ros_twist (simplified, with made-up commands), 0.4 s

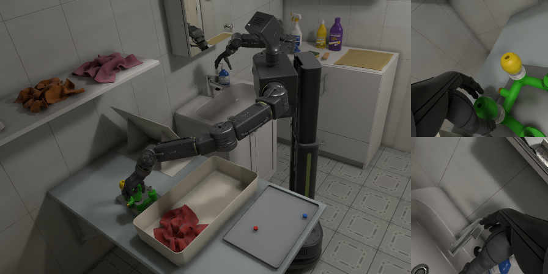R 273 -536 206, 0 0 -100, 90 -43 0, 81, tips 13 -10 103, 18 89 104, 3 90 105, -11 90 102, -24 88 86. L 691 437 98, 1 -1 -100, -94 -35 0, 48, tips 13 -9 105, 20 -69 106, 5 -69 105, -8 -34 55, -18 -33 49. Base. Camera 290 1475 1038, 6 -83 -55, -99 0 -11

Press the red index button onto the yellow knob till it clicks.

right_twist: {linear: {x: 0.000, y: 0.000, z: 0.000}, angular: {x: 0.00, y: 0.00, z: 0.00}}
right_gripper: {position: 0.081}
right_thumb: {thumb_x: 0.000, thumb_y: 0.000, thumb_z: 0.000}
right_index: {index_x: 0.000, index_y: 0.000, index_z: 0.000}
right_middle: {middle_x: 0.000, middle_y: 0.000, middle_z: 0.000}
right_ring: {ring_x: 0.000, ring_y: 0.000, ring_z: 0.000}
right_little: {little_x: 0.000, little_y: 0.000, little_z: 0.000}
left_twist: {linear: {x: -0.083, y: -0.008, z: 0.074}, angular: {x: 0.00, y: 0.00, z: 0.00}}
left_gripper: {position: 0.048}
left_thumb: {thumb_x: 0.000, thumb_y: 0.000, thumb_z: 0.000}
left_index: {index_x: 0.000, index_y: 0.000, index_z: 0.000}
left_middle: {middle_x: 0.000, middle_y: 0.000, middle_z: 0.000}
left_ring: {ring_x: 0.000, ring_y: 0.000, ring_z: 0.000}
left_little: {little_x: 0.002, little_y: 0.000, little_z: 0.003}
cmd_vel: {linear: {x: 0.000, y: 0.000}, angular: {z: 0.000}}
